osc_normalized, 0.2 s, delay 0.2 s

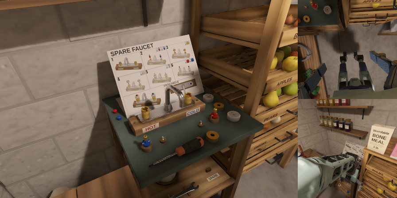R 386 50 277, 0 -1 -100, 19 -98 1, 138. Base. Camera 270 680 474, 78 -32 -54, -43 -90 -8

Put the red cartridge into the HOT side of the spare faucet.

[0.004, -0.015, -0.041, 0.003, 0.007, 0.020, -1.00, 0.000, 0.000, 0.000]
